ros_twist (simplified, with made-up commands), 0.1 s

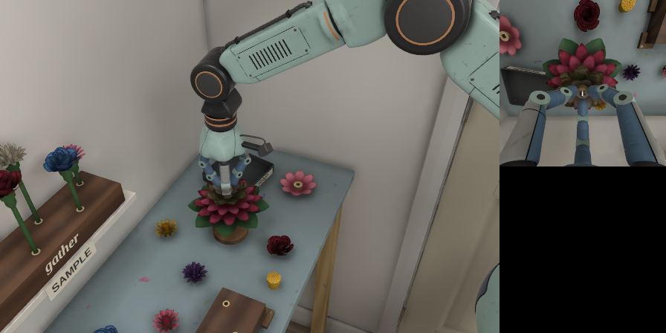R 530 284 148, 1 0 -100, 10 99 0, 18, tips 0 -17 146, 15 9 146, -15 9 147. Base. Camera -55 692 790, 60 -48 -65, -65 -76 -3

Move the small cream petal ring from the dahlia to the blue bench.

twist: {linear: {x: 0.002, y: -0.010, z: -0.019}, angular: {x: 0.00, y: 0.00, z: 0.00}}
gripper: {position: 0.013}
thumb: {thumb_x: 0.000, thumb_y: 0.057, thumb_z: -0.003}
index: {index_x: -0.048, index_y: -0.018, index_z: -0.002}
middle: {middle_x: 0.045, middle_y: -0.033, middle_z: 0.004}
cmd_vel: {linear: {x: 0.000, y: 0.000}, angular: {z: 0.00}}
